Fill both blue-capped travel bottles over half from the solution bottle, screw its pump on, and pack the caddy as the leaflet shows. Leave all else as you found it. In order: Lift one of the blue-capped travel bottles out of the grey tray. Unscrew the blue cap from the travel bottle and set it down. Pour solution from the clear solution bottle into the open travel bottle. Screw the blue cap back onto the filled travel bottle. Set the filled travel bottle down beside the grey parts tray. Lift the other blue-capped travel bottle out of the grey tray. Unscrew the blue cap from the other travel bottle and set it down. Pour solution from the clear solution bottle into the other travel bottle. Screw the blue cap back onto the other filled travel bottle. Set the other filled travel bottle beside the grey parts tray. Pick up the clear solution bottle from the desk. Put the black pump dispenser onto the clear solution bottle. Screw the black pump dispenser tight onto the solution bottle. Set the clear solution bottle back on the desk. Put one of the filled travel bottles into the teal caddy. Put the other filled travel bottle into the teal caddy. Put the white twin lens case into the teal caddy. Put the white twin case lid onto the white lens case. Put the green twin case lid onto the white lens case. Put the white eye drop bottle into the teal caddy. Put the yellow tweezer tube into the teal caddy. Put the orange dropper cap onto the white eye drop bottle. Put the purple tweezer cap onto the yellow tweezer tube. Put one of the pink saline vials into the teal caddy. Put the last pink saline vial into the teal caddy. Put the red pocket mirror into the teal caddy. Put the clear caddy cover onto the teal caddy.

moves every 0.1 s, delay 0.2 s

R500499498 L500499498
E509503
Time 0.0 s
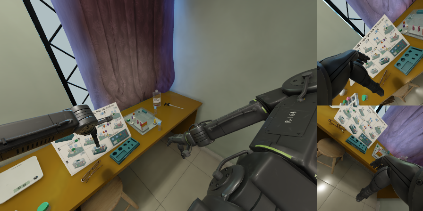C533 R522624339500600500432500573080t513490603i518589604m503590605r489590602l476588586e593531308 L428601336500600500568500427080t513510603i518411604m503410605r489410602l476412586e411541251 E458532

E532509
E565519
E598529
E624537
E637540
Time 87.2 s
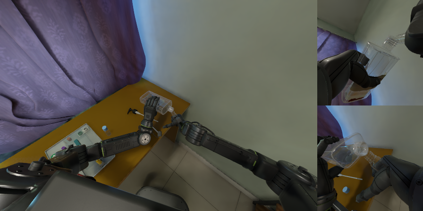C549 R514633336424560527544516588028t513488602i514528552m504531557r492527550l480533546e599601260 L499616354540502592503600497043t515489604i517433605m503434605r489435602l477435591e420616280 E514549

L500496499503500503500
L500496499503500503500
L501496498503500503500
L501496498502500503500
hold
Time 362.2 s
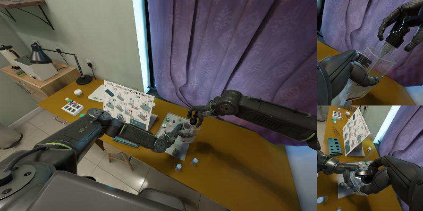C549 R543619326493597476454518587050t512508605i520570605m505571605r492534556l482533550e613563267 L544644325597524497496504400043t513486605i517429607m503430606r489431602l477430592e439597308 E514549

R497499498503463491500
R498499498502462495500
R498499498502461498500
R498499497501461500500
R499499498501461501500
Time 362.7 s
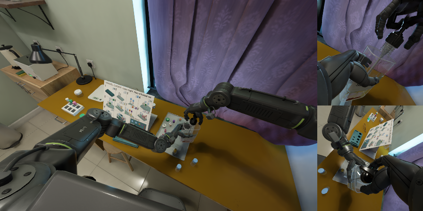C549 R543619326518597484420524555050t512508605i520570605m505571605r492534556l482533550e609560272 L544644325597524497496504400043t513486605i517429607m503430606r489431602l477430592e439597308 E514549

R500500498501463501500
R499499498501465501500
R499500498501470500500e490500509
R499499498500477500500e491495509
R499499498500487500500
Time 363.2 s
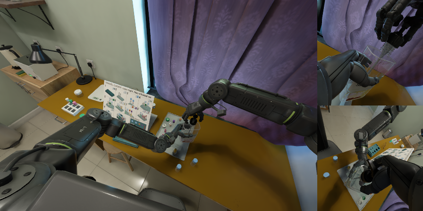C549 R543619326523597499403523497050t512508605i520570605m505571605r492534556l482533550e605563276 L544644325597524497496504400043t513486605i517429607m503430606r489431602l477430592e439597308 E514549

hold
R500499499
hold
hold
hold
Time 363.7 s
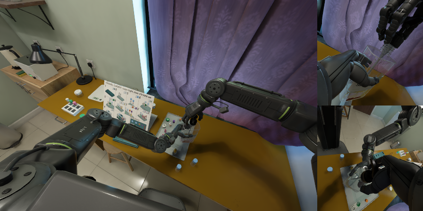C549 R543619326522597503404523482050t512508605i520570605m505571605r492534556l482533550e604562277 L544644325597524497496504400043t513486605i517429607m503430606r489431602l477430592e439597308 E514549

hold
R500500498
hold
hold
hold
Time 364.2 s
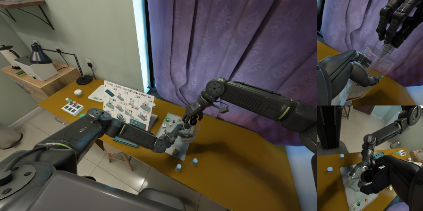C549 R543619326522597503404523482050t512508605i520570605m505571605r492534556l482533550e604562277 L544644325597524497496504400043t513486605i517429607m503430606r489431602l477430592e439597308 E514549

hold
hold
hold
hold
hold
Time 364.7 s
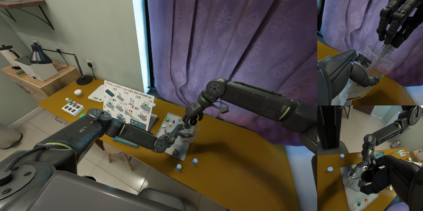C549 R543619326522597503404523482050t512508605i520570605m505571605r492534556l482533550e604562277 L544644325597524497496504400043t513486605i517429607m503430606r489431602l477430592e439597308 E514549

hold
hold
hold
hold
hold
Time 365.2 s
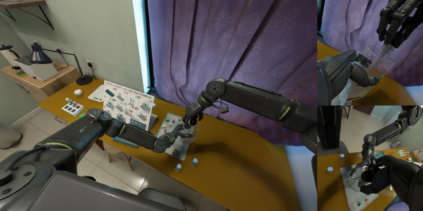C549 R543619326522597503404523482050t512508605i520570605m505571605r492534556l482533550e604562277 L544644325597524497496504400043t513486605i517429607m503430606r489431602l477430592e439597308 E514549

hold
hold
hold
hold
R499499498t500502500i500498500m500498500
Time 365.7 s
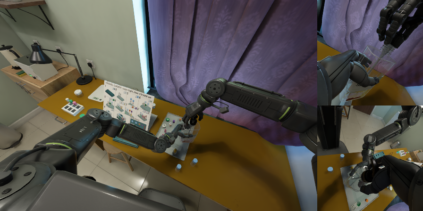C549 R543619326522597503404523482050t512508605i520570605m505571605r492534556l482533550e604562277 L544644325597524497496504400043t513486605i517429607m503430606r489431602l477430592e439597308 E514549

R498498498500501500500t500508500i500492500m500492500
R498498498500503500500t500512500i500488500m500488500
R498498499500506500500t500511500i500488500m500487500
R499499499500512500500t500510500i500494500m500494500
R500500499501520500500t500499500i500499500m500499500
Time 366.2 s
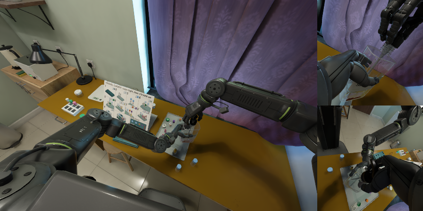C549 R543619326522597503404523483036t512514605i520563605m505564606r492534556l482533550e604562277 L544644325597524497496504400043t513486605i517429607m503430606r489431602l477430592e439597308 E514549

R500500500501535500500t501506498i499496499m500497498r500500499e510495491
R500500500501549500500t503512497i499493498m500493497r500500497l500500498
R500499500500558500500t503517496i499491498m500492497l501500498
R500499500500561500500l501500498
R500499500500561500500t502517496i499491498m500491498r500500498l501500498e506491495
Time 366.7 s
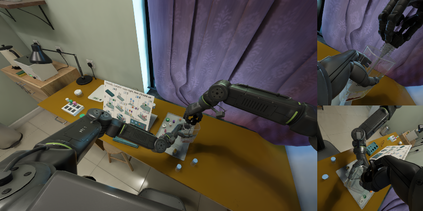C549 R543619326522597494405523522027t512518604i520558605m505558605r492534554l482533550e607560274 L544644325597524497496504400043t513486605i517429607m503430606r489431602l477430592e439597308 E514549

R500499500501562500500r500500498l500500498
R500499500501562500500t503516496r500500498l500500498
R500499499501562500500m499491497r499500498l500500498e493499508
R500500499501562501500e485486516
R500500498500562500500i498491498r500500498l500501498e477470522
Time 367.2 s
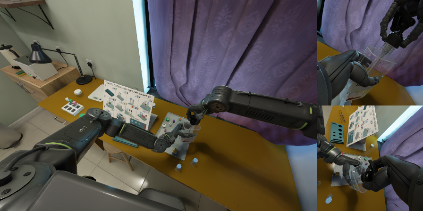C549 R543618326509597479461523589026t512519604i521558605m506558606r492534551l483533546e610557272 L544643325597524497496504400043t513486605i517429607m503431606r489431602l477430592e438597309 E514549

R501500498500562500500e467456527
R501499498500562499500e460450527
R501499498500562499500r500501499l500501499e454448525
R501499497499562499500e448451522
R501499497499562499500e446456518
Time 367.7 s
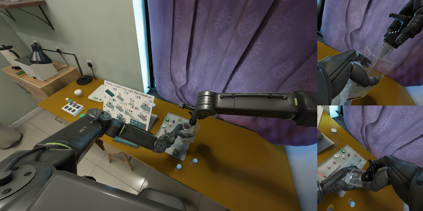C549 R543620326487597482549522584026t512519604i520558605m505558605r492534548l482534544e600545280 L544644325597524497496504400043t513486605i517429607m503430606r489431602l477430592e438597308 E514549

R501499497499559499500e452469514
R500498498500542499500r499501499
hold
R500499498499507500500
hold
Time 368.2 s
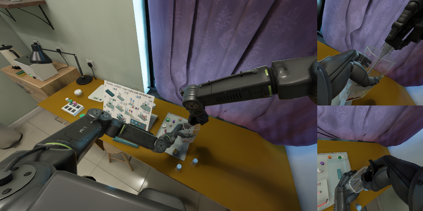C549 R544619326479598499597521513026t512519604i520558606m505558605r492535547l482535543e580528287 L544644325597524497496504400043t513486605i517429607m503430606r489431602l477430592e439597308 E514549

hold
hold
Rt502516496m500493498r500501500
R499499499500498501500t501508499i499496499m500496499
R499499499499493501500t500499500i500501500m500499500r500499500
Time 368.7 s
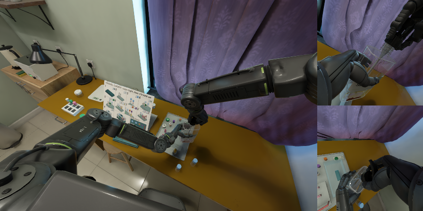C549 R543620326479598499597521510026t513519604i520558606m505558605r491535547l482535543e579528288 L544644325597524497496504400043t513486605i517429607m503430606r489431602l477430592e439597308 E514549

R500499500499476502500m500501500r500499500
R500499500498458503500t500499500i500501500m500502500e515496492
R499499500499444503500t500498500i500502500m500502500
R498499500499439502500t500497500i500503500m500503500e531508487
R498499500500437501500t500494500i500507500m500507500r500499502l500499503e537519486
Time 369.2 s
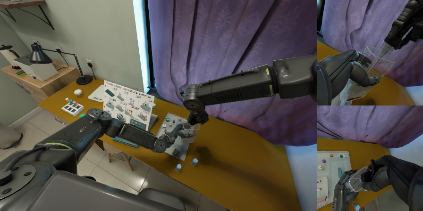C549 R543619326478597492591523534030t513517605i520560606m504560606r491535547l482535543e582528286 L544644325597524497496504400043t514485605i517429607m503430606r489431602l477430592e439597308 E514549

R498499500501437500500t500496500i500505500m501507500r500499505
R498499499501437500500t500498500m501504500l501498503e533517484
R498500498501437500500l501499504
R498499498500438501500r500500502
R498500498500438501500m500499500
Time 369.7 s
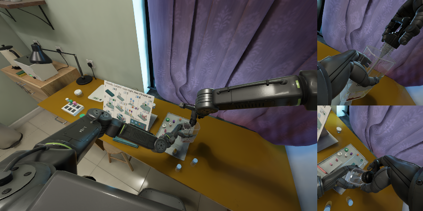C549 R543619326494597476525525594042t513512605i520567606m505567606r491534551l482533546e595532280 L544644325597524497496504400043t513485605i517429607m503430606r489431602l477430592e439597308 E514549

R498499499500438501500r500500502l500500501
R498499499500437501500l500500501
R498499499500437501500r500500502
R498500498500437501500
R499500497500437501500
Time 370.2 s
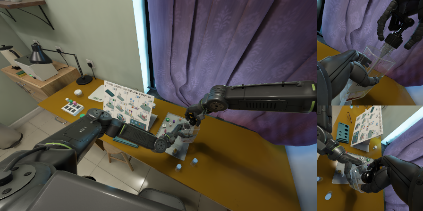C549 R543619326517597481438526574042t513512605i520567606m505567606r491534554l482533549e603537276 L544644325597524497496504400043t513486605i517429607m503430606r489431602l477430592e439597308 E514549

R499500496500436501500e494524509
R499499496500436501500e487518513
R499499497500436501500e482512516
R499499497500437500500e479507517
R500499497500437500500e472490519
